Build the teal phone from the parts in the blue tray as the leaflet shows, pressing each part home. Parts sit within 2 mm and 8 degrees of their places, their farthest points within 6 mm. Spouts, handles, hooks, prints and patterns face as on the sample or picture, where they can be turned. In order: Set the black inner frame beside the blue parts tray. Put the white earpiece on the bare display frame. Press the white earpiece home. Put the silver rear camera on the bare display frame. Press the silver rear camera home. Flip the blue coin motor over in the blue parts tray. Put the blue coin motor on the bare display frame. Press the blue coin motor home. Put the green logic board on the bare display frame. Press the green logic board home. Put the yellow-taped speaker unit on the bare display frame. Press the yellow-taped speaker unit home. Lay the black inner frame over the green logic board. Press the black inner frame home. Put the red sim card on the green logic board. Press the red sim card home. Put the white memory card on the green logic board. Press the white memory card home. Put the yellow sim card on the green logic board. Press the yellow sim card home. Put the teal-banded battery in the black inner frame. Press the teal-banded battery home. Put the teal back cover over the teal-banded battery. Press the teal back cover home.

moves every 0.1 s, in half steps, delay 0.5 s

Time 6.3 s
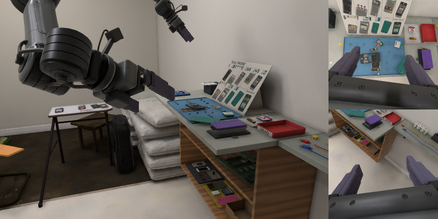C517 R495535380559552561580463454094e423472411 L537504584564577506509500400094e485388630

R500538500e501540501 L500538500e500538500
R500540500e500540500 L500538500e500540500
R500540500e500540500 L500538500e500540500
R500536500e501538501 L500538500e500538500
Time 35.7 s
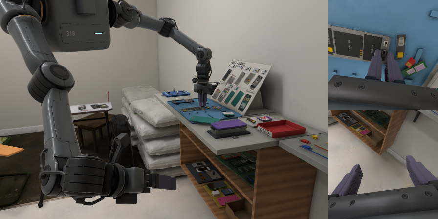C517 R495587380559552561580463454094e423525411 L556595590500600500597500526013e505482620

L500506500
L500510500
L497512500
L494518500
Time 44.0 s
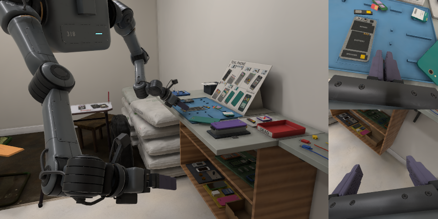C517 R495587380559552561580463454094e423525411 L532592567578558521526500404009e462526619

L499508487511500462500e441548441
L500508492508500470500e454534452
L500508497505500479500e468522467
L499506499503502489500e481512480
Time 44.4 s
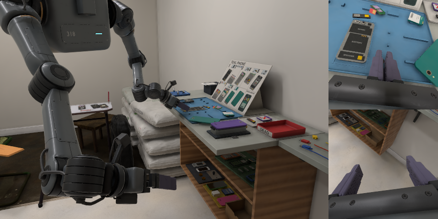C517 R495587380560552561580463454094e423525411 L533592566584549523526500403009e455532613

hold
hold
hold
hold
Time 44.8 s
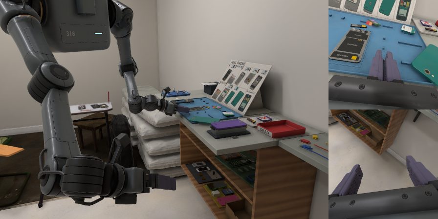C517 R495587380559552561580463454094e423525411 L533594564594524526526500404009e444540602

L501504501
L504506502e489504491
L504506502e482504490
Le486504491
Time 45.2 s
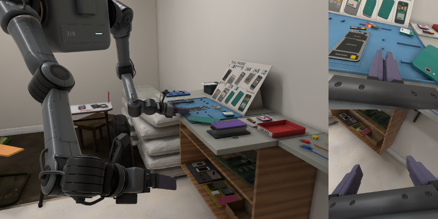C517 R495587380559552561580463454094e423525411 L533594564594521525526500403009e443541602

hold
hold
L500502500500500500508
L500502500
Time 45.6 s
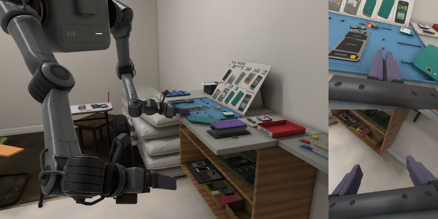C517 R495587380559552561580463454094e423525411 L533595564594521525526500403009e441541601

hold
hold
hold
hold
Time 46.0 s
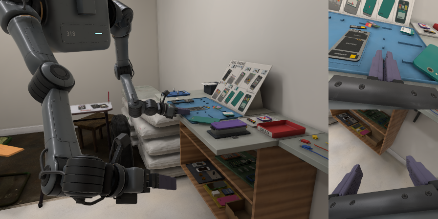C517 R495587380559552561580463454094e423525411 L533595564594521525526500403009e441541600

hold
hold
hold
hold
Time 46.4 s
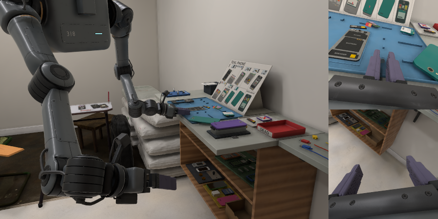C517 R495587380559552561580463454094e423525411 L533596564594521525526500403017e441541600

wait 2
L500500500499500501500
L500498500497500511500e483494505
L503496500494498522500e474488516
L504496502491498537500
L506496503488500548500
L506496503485502553500
L506498500485502553500
L501500499488500545500
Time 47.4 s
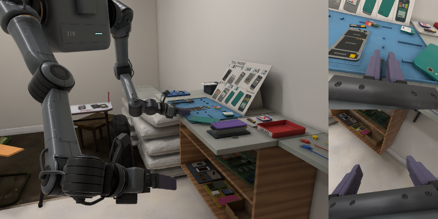C517 R495587380559552561580463454094e423525411 L533595564594525525526500403017e439540601

L501502499492500535500
L501502499492500530500
L500500500494500528500
L500500500494500528500
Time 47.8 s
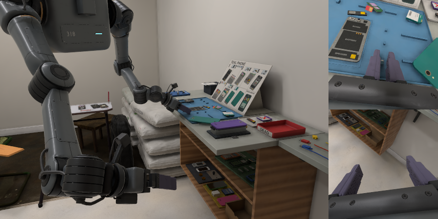C517 R495587380559552561580463454094e423525411 L534595564577561520526499403017e442532613

L500502500492500530500
L499504499492502530500e442580337
L500504500492502530500
L503504503492500532500
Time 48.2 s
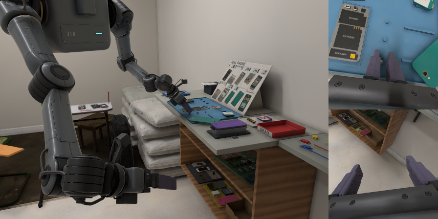C517 R495587380559552561580463454094e423525411 L535595564558580516526500404017e440531614

L500506500489500538500e567542312
L500504497491502539500
L502504496492502535500
L501500501494502525500
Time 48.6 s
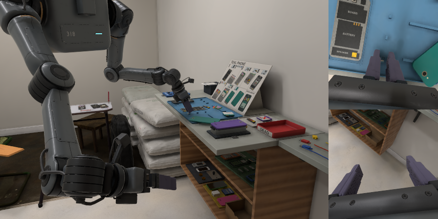C517 R494587380559553561580463454094e423525411 L535595565539592511527500404017e428547580

L500500503497500514500
L500500500
hold
hold
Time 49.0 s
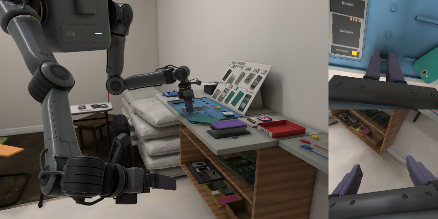C517 R495587380560553561580463454094e423525411 L535596564515599504527500404017e440553552

L500504500
L500510500
L500512500
L500510500
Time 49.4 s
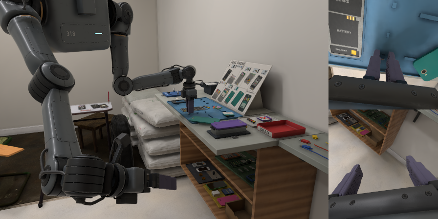C517 R495587380559552561580463454094e423525411 L535596564503600501526500404017e448553546

hold
hold
hold
L500500500500500500492
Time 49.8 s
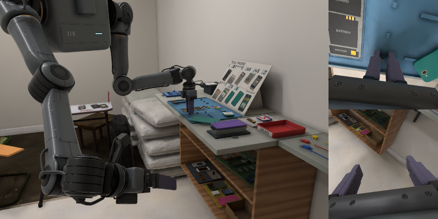C517 R495587380559552561580463454094e423525411 L535597564503600501526500404017e447553547

hold
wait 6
L500500500500500500497
hold
hold
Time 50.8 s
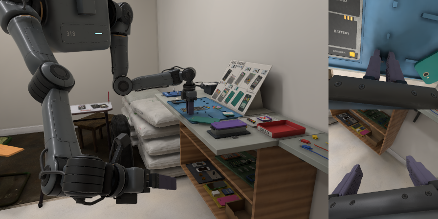C517 R495587380559552561580463454094e423525411 L535599564503600501526500403017e447553548

hold
L500496500503500489500
L499490501506500475500
L497490503509500466500
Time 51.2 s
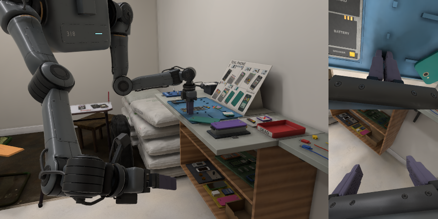C517 R495587380559552561580463454094e423525411 L535599564503600501526500403009e447553548

L500490503511500462500
L501490501511500462500
L499494499506500466500
L497498497504502472500e513422684
L497498494505502473500e547416654
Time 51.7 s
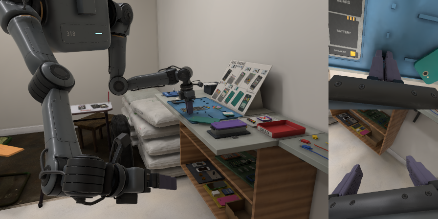C517 R495587380559552561580463454094e423525411 L535597564515599505526500404009e441553552

L499498493505500473500
L497498497506500475500e612418600
L497498500506500475500
L497500503506500475500e596472519
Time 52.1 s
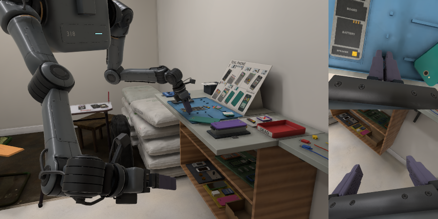C517 R495587380559552561580463454094e423525411 L534596565541591512527501404009e430544591

L497498506506498475500e543510487
L496498504508498470500e497540465
L497500500511498459500e457560447
L497502500512498452500e427566437
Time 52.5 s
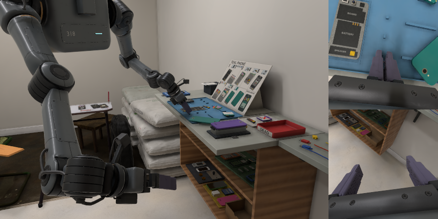C517 R495587380559552561580463454094e423525411 L534595563560579516526500403009e454523622

L494502500512498455500e419556439
L496504501511500462500e433540447
L497504500506500475500e457524464
L499504499502500487500
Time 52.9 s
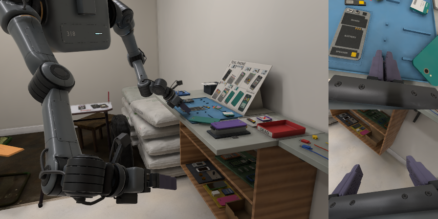C517 R495587380559552561580463454094e423525411 L534595564577561520526500403009e456529616

hold
hold
hold
L500500500500500500511
